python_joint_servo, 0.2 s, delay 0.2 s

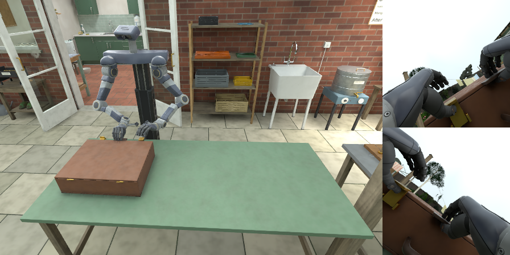R joints 26 31 -93 73 -78 -52 113, 592 8 924, 85 11 -52, 51 11 85, 9, tips 15 36 124, 21 60 125, 4 60 125, -12 57 122, -28 58 109. L joints 71 36 -107 79 45 31 -8, 589 150 952, 84 -34 -42, -39 15 -91, 55, tips 15 -11 125, 21 -81 125, 4 -81 125, -12 -82 121, -27 -84 109. Torso joints 635. Base. Camera 1749 598 1744, -85 -7 -52, -7 100 -2
right.servo_j([0.456, 0.545, -1.618, 1.281, -1.357, -0.913, 1.965])
right.gripper.move(0.009)
right.move_thumb(0.015, 0.036, 0.124)
right.move_index(0.021, 0.060, 0.125)
right.move_middle(0.004, 0.060, 0.125)
right.move_ring(-0.012, 0.057, 0.122)
right.move_little(-0.028, 0.058, 0.109)
left.servo_j([1.243, 0.631, -1.864, 1.385, 0.782, 0.539, -0.136])
left.gripper.move(0.055)
left.move_thumb(0.015, -0.011, 0.125)
left.move_index(0.021, -0.081, 0.125)
left.move_middle(0.004, -0.081, 0.125)
left.move_ring(-0.012, -0.082, 0.121)
left.move_little(-0.027, -0.084, 0.109)
torso.move(0.635)
base.move(0.000, 0.000, 0.000)

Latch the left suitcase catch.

right.servo_j([0.459, 0.543, -1.618, 1.287, -1.347, -0.908, 1.955])
right.gripper.move(0.007)
right.move_thumb(0.015, 0.036, 0.123)
right.move_index(0.020, 0.061, 0.125)
right.move_middle(0.004, 0.061, 0.125)
right.move_ring(-0.012, 0.058, 0.122)
right.move_little(-0.028, 0.059, 0.109)
left.servo_j([1.243, 0.629, -1.869, 1.377, 0.775, 0.564, -0.132])
left.gripper.move(0.039)
left.move_thumb(0.013, -0.021, 0.124)
left.move_ring(-0.012, -0.081, 0.121)
left.move_little(-0.027, -0.083, 0.109)
